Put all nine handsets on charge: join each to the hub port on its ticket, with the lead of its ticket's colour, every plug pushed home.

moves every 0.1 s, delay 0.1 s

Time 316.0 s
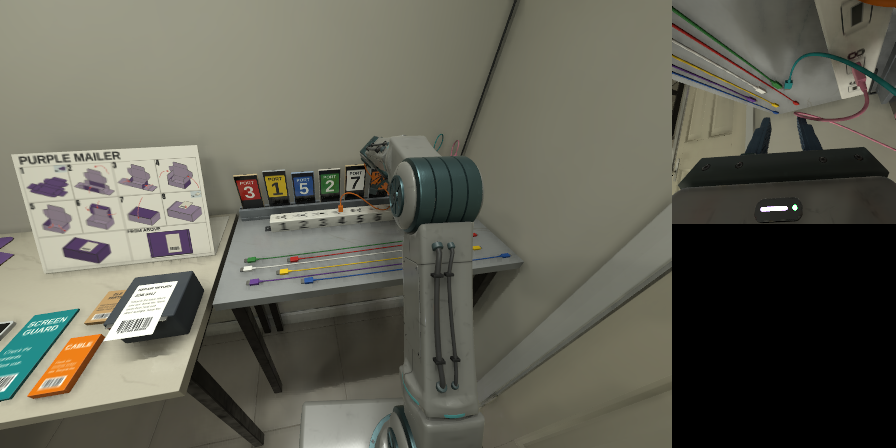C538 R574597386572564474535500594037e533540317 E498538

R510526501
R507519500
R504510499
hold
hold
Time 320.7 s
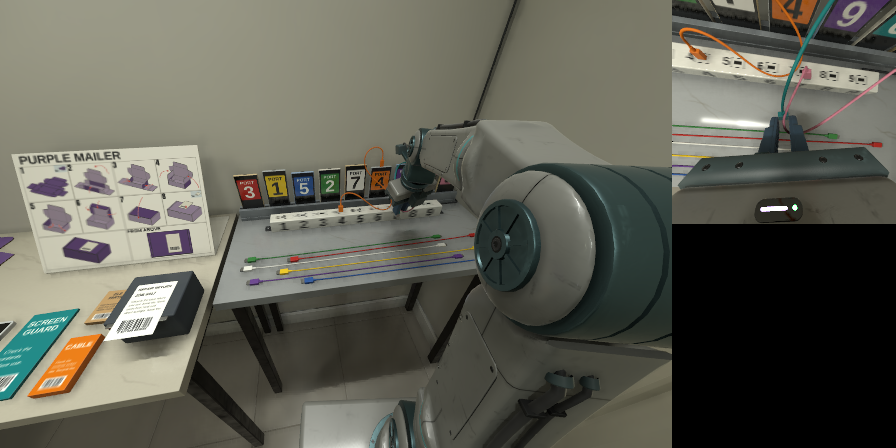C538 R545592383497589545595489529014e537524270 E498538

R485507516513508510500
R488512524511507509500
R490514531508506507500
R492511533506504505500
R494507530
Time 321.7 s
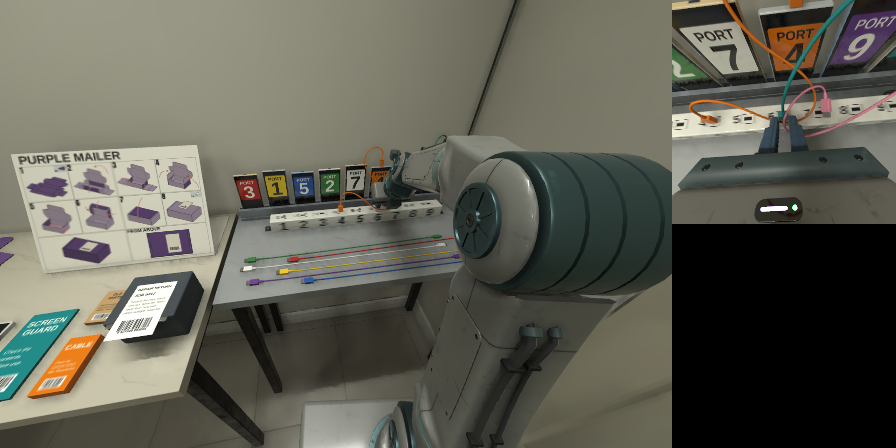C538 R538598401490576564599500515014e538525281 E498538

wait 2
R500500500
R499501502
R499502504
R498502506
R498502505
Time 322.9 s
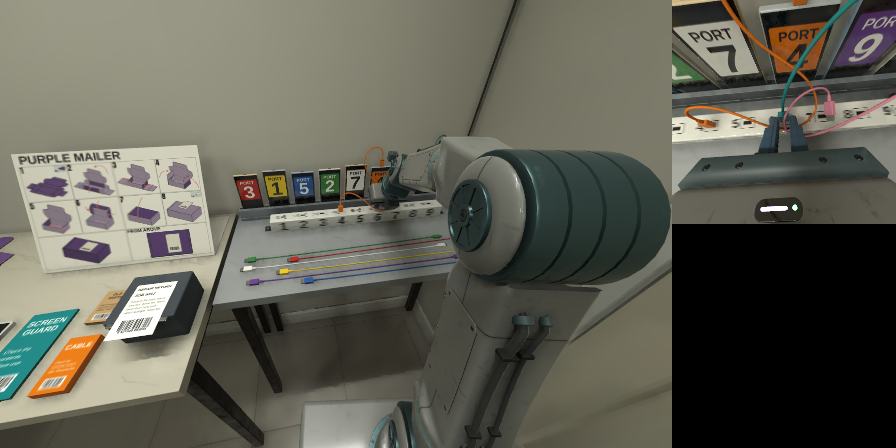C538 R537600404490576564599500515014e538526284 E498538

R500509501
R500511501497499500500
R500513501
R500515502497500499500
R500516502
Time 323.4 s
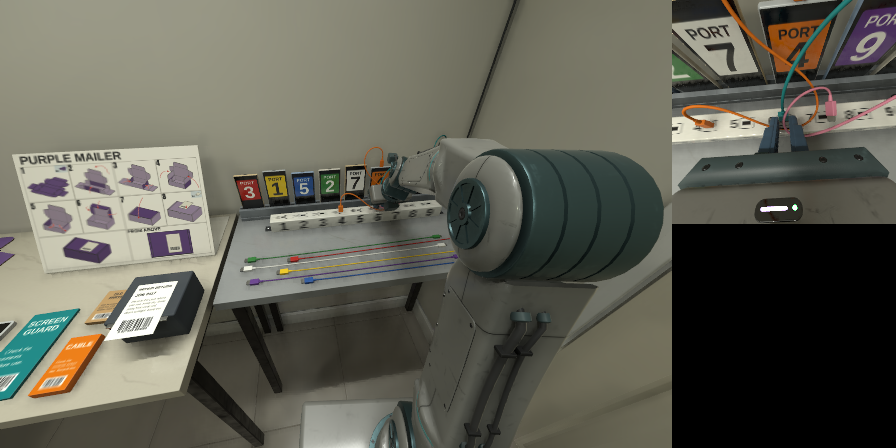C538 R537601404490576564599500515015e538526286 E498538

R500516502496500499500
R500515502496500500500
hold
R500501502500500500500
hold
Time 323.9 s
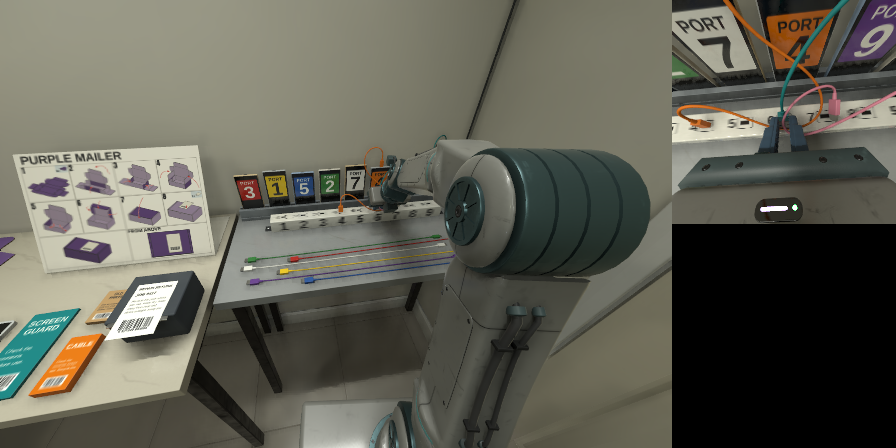C538 R537603405490577564599500515014e538526286 E498538

hold
hold
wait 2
R500500500500500500500
hold
hold
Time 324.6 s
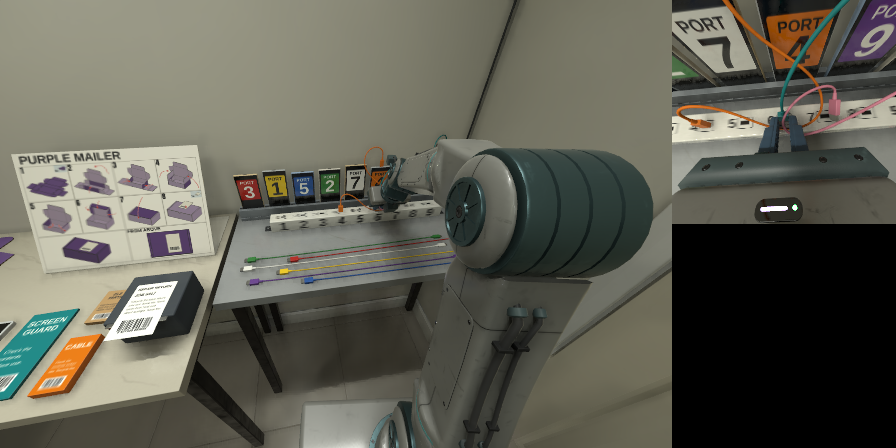C538 R537602404490577563599500515014e538526286 E498538

hold
R500500500500500500510
R500500501500500500506
hold
R500500501
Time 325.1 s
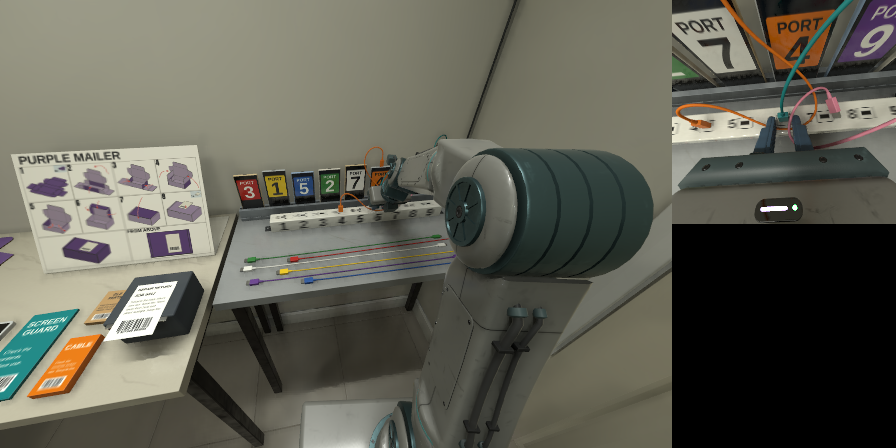C538 R537602404490577563599500515020e538526286 E498538

R500499501501500499500
R500497502
R500496502501500500500
R500496502
hold
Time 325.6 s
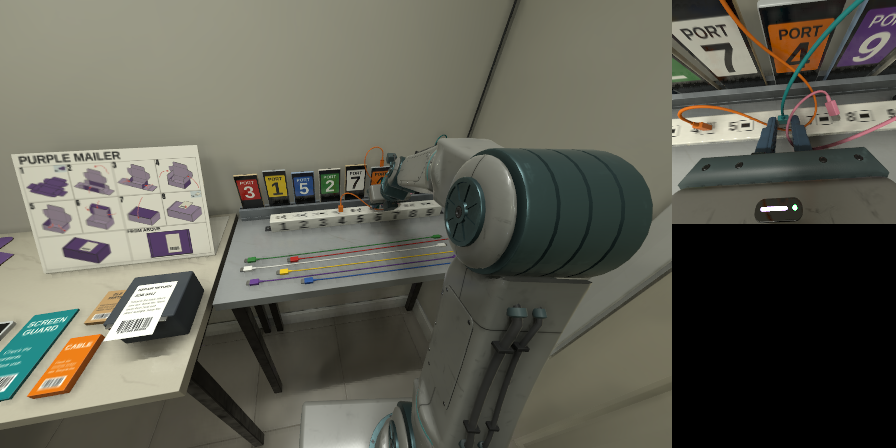C538 R537601405490576564599500515020e538526286 E498538

hold
R500500500500500500480
hold
hold
hold
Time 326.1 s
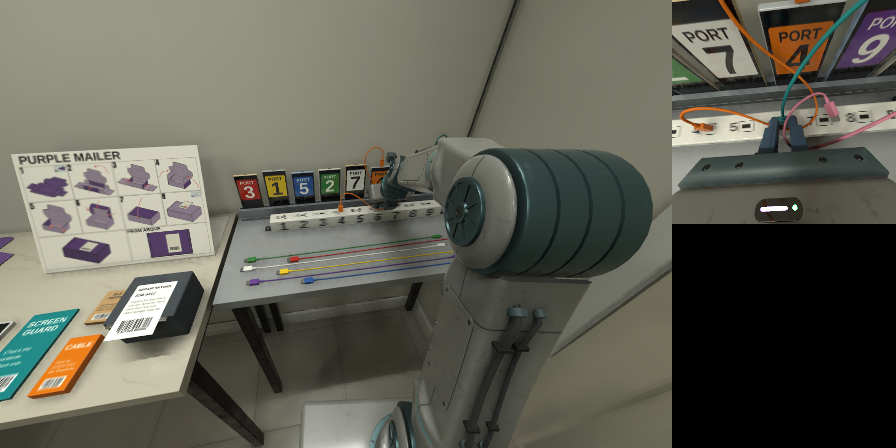C538 R536601405490576564599500515014e538526286 E498538

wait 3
R501500500
R501501500
R501503501
R501505502499500499500
R501508502498500499500
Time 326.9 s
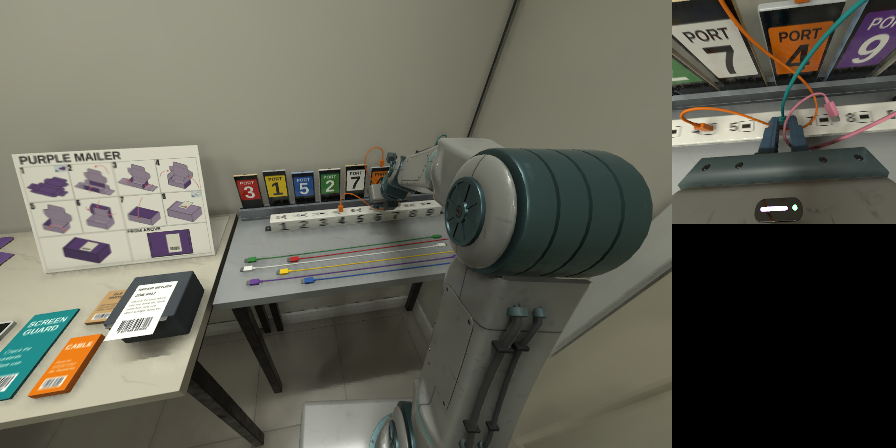C538 R537601406490576564599500515014e538526286 E498538

R501510502
R500512503498500500500
R500513503
R500516503
R500517503497500499500
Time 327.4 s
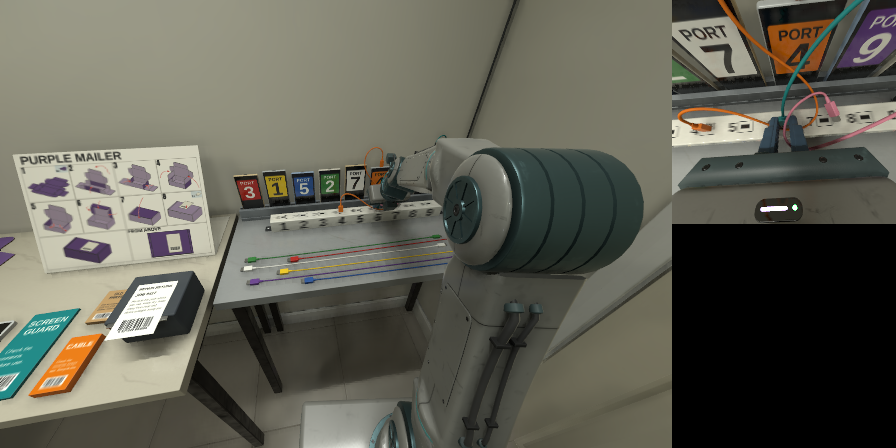C538 R537602406490576564599499515014e538527288 E498538

R500501501499500500500
hold
hold
hold
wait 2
R501500500
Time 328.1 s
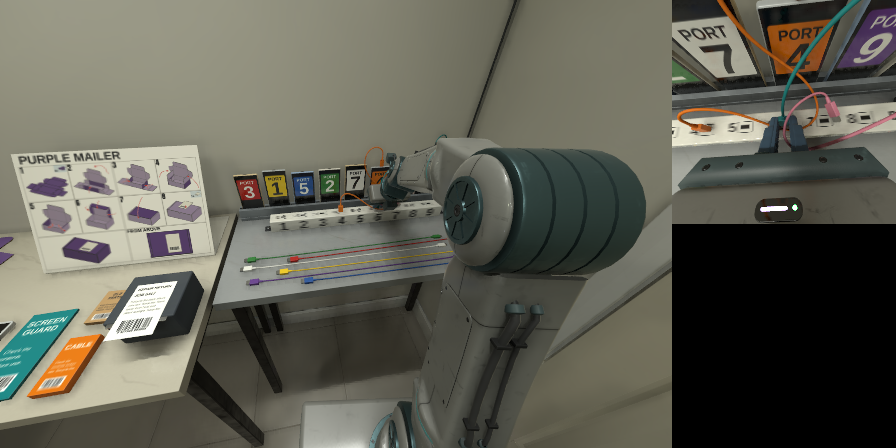C538 R537602406490576564599500516014e538527287 E498538

R501500499
hold
hold
R501500499500500500514
hold
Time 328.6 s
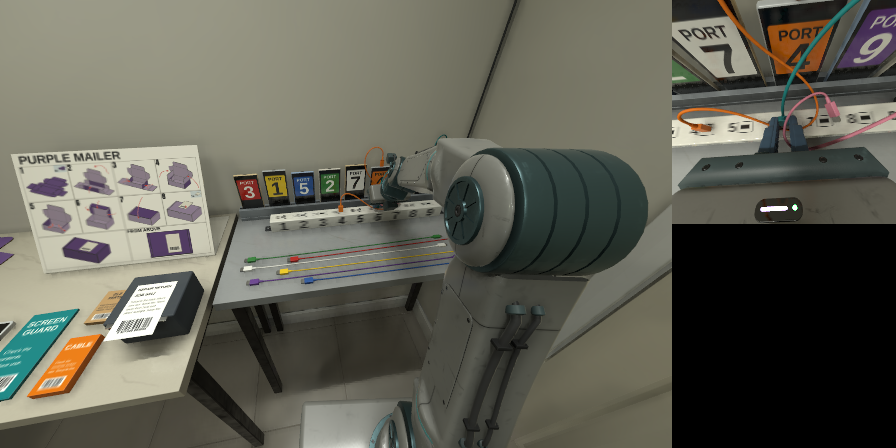C538 R537602406490576564599500516027e538526286 E498538

hold
hold
R500499496
R501497490
R503495484
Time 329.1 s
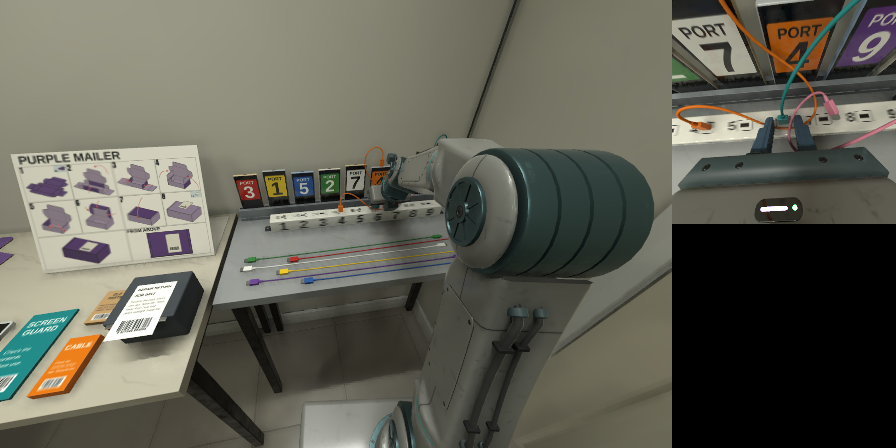C538 R537601404490576564599500516028e538526284 E498538

R504494481
R505495480
R506497480
R508500482
R511501483
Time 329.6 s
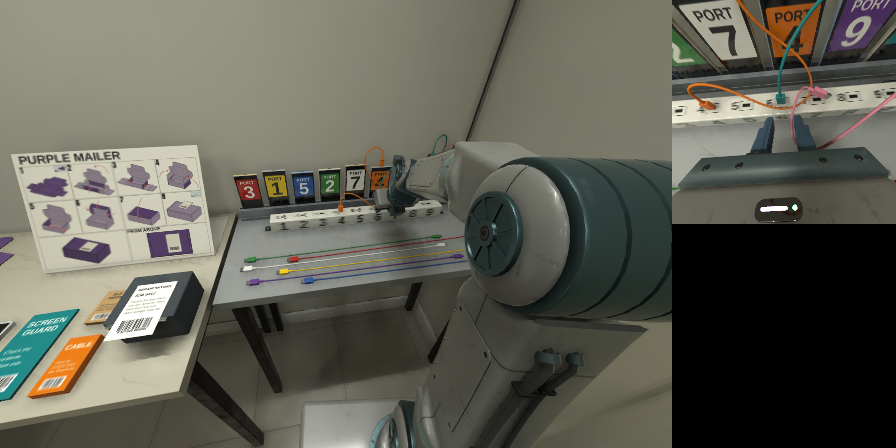C538 R540599394490576564599500516028e538524275 E498538

R513502486
R514502488
R511502493499500500500
hold
hold
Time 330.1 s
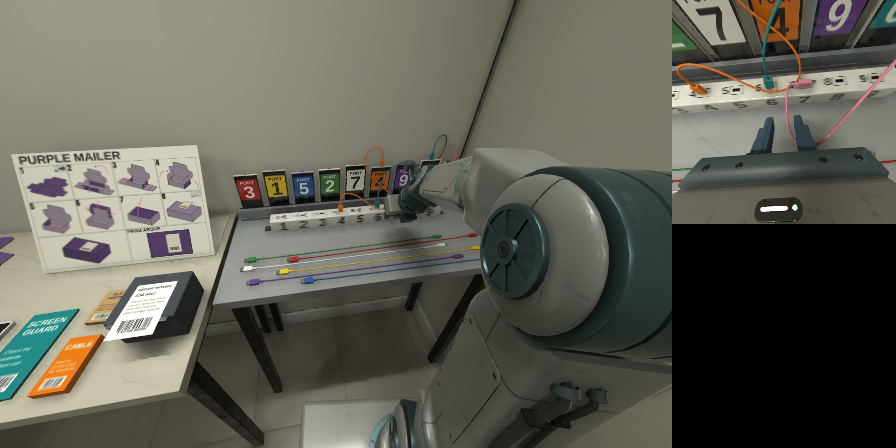C538 R545600389490576564599500516028e538524271 E498538

R500500500
R500500499
hold
hold
hold
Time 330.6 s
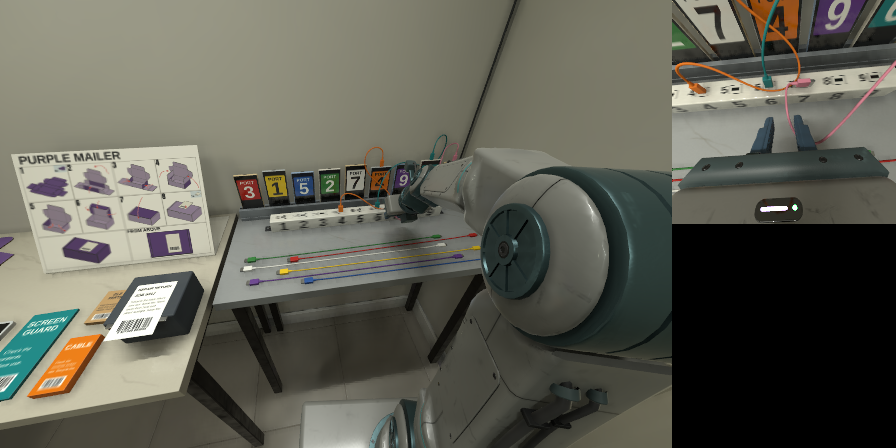C538 R545600389490577564599500516028e538524271 E498538

R502504499494500499506
R505508497488500498500
R507512496483500497500
R507513495481500497500
R506514497480501497500
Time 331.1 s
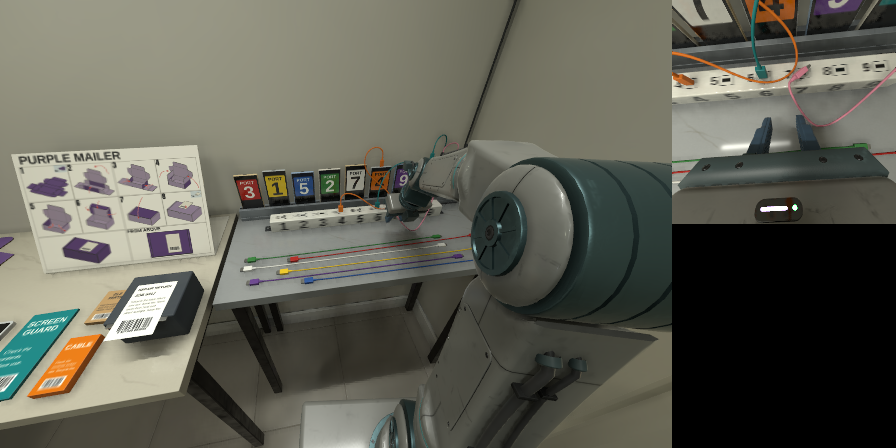C538 R547605387493590543599500516034e539525278 E498538

R506514498481501497500
R504512499483500497500
R503509499486500497500
R502506500492500498500
hold
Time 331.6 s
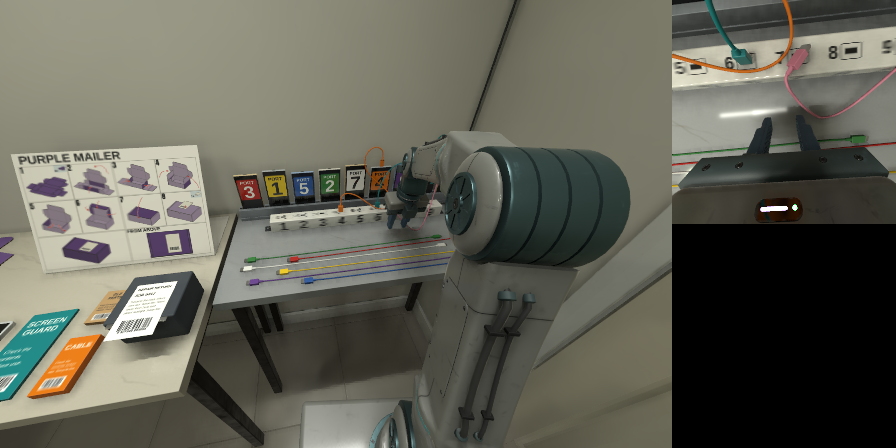C538 R549610387497598522599499515034e540528291 E498538

hold
hold
R500493497502500501500
R500486495505500501500
R501478493508500501500
R501474494511500502500
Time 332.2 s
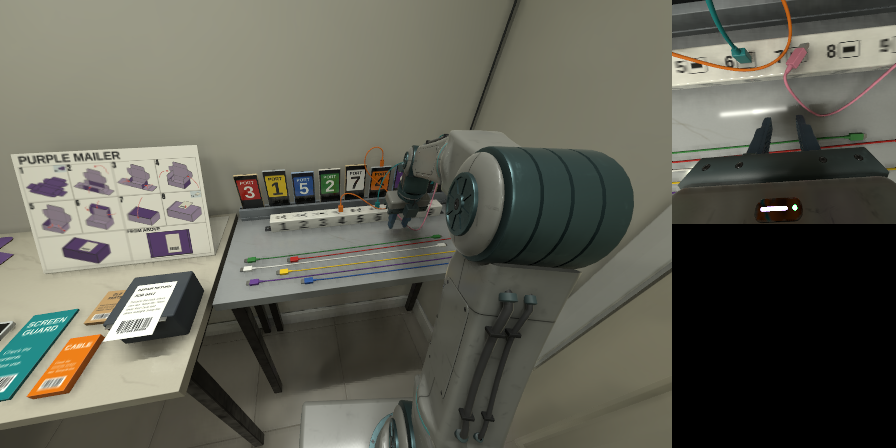C538 R549606385496597526599500515034e539526286 E498538

R502469495513500503500
R503467496514500502500
R502470498512500502500
R502474500511500502500
R502480502508500502500
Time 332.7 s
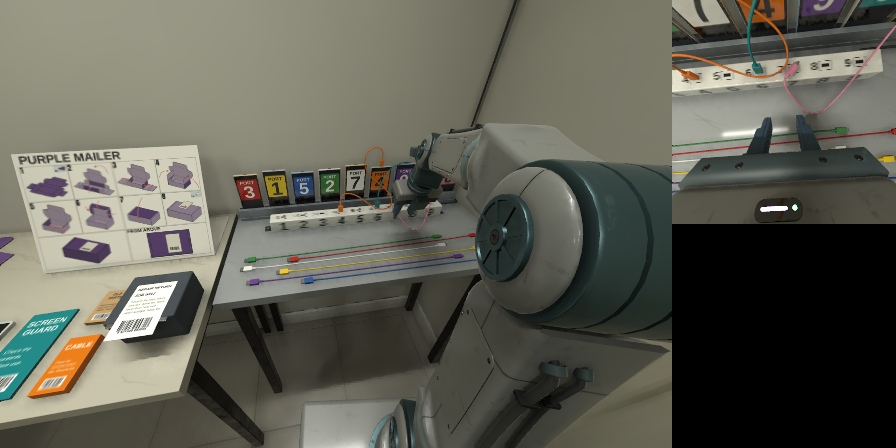C538 R550591383493589546599500515034e538524271 E498538

R501485501506500501500
R500492501
R500497500502500500500
hold
hold
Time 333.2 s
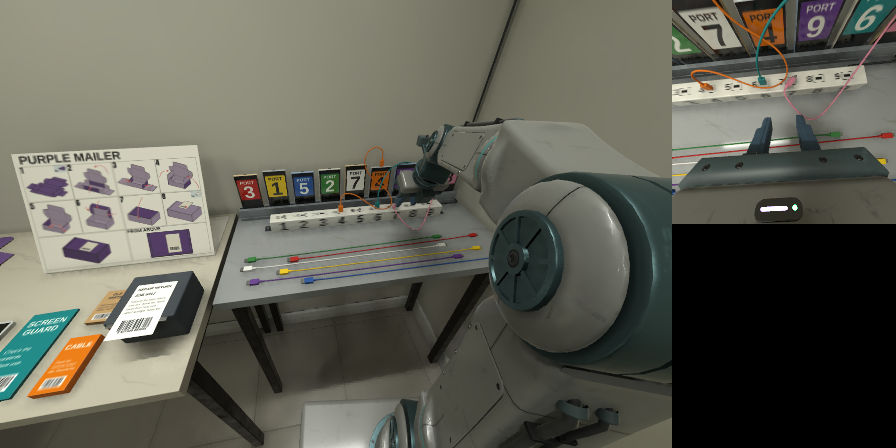C538 R551586384492585553599500515034e538524268 E498538

hold
R500500500499497498496
R500500500499494496500
R500500501499491493500
R500500500499490491500
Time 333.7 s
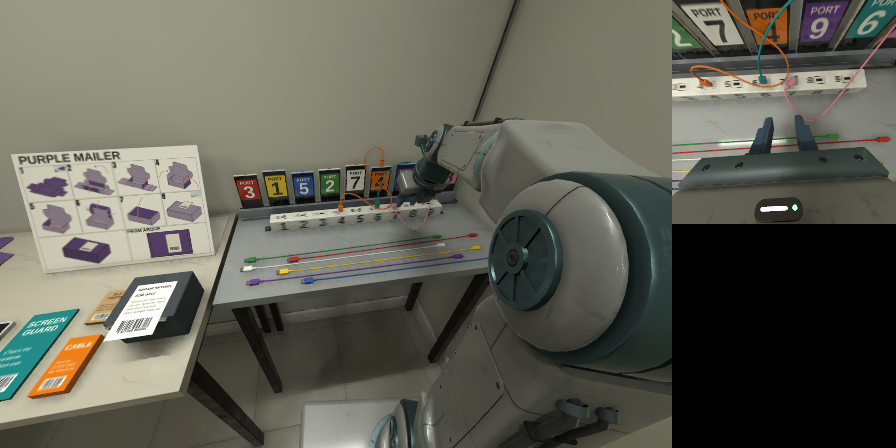C538 R551586384493585551597495522030e538524269 E498538

R500500500498488490500
R500500501498486489500
R500500501498485488500
R499501501498484487500
R499500501499484487500
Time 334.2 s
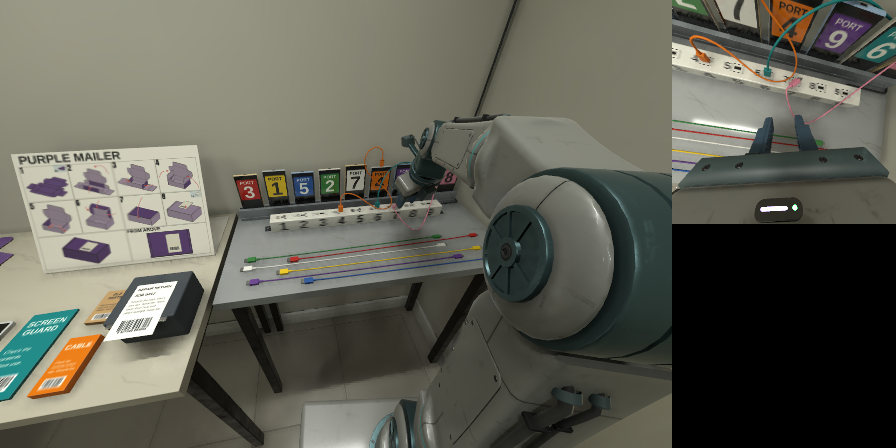C538 R551586384498588547586477545030e538524271 E498538

R500500501499485487500
R500500500498485488500
R500500501498485488500
R500500502498485487500
R500500501498485487500
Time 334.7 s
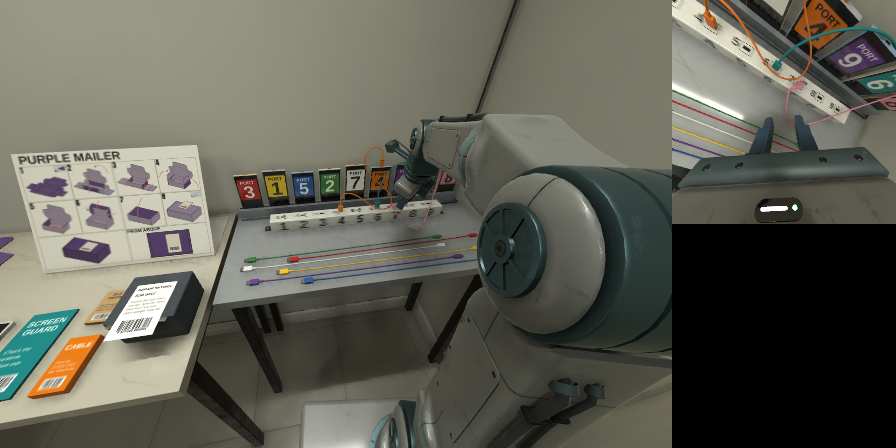C538 R550586385506589545564462567030e538524272 E498538

R500501501498485488500
R500501501499485488500
R499500501499485487500
R499500501498485487500
R500500501498485487500
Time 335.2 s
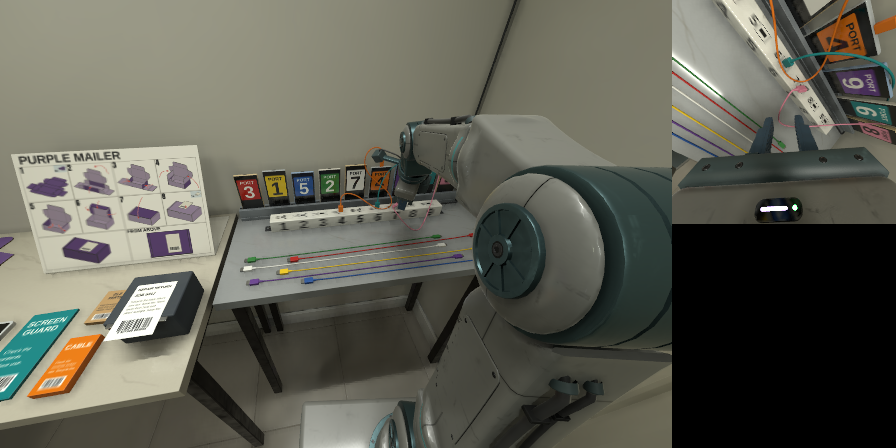C538 R550586385514588545535453581030e537524273 E498538

R500500502498484488500
R499500502498484488500
R499501502498485488500
R499501502499485487500
R500500502499485487500
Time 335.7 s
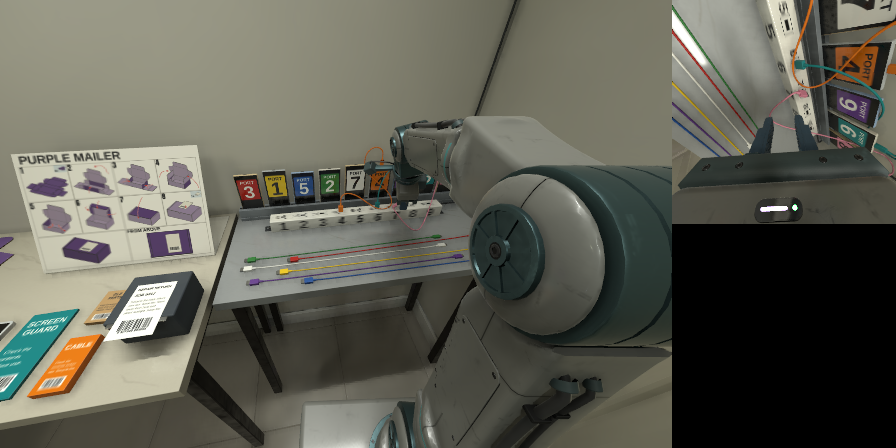C538 R550587386521586546501452588030e537524273 E498538

R500500502498485487500
R500501503498485488500
R499501503498485488500
R499501503498485487500
R499501503499484487500
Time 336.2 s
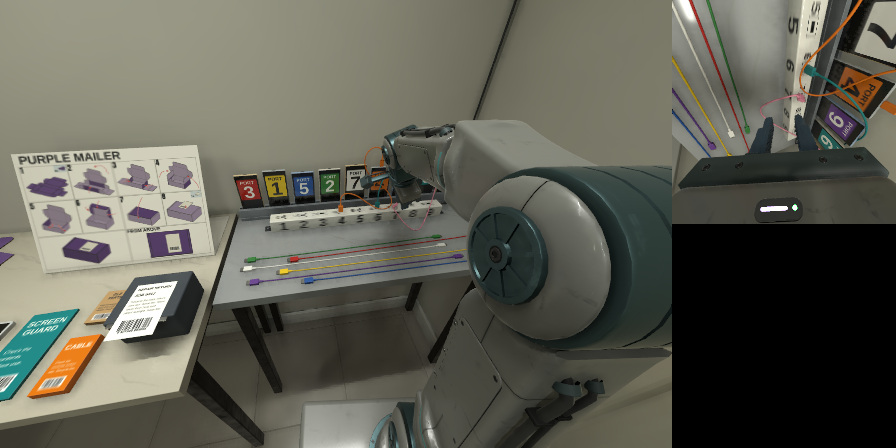C538 R550587387527583549468459585030e536524273 E498538

R499502504499484488500
R499502505498485488500
R498502506498485487500
R497502507498485487500
R498502507499485488500
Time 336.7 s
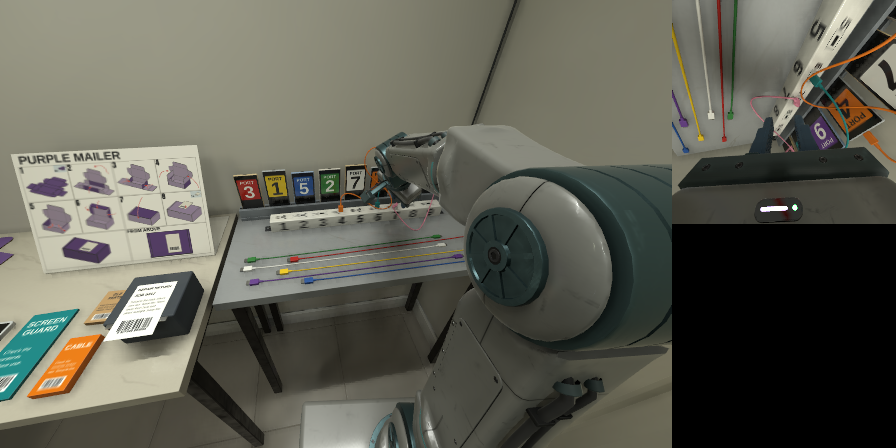C538 R549588390531578555438473573030e536524273 E498538

R498504509499485488500
R498505511498485488500
R497507513498485488500
R498508515498485488500
R500509515499487489500
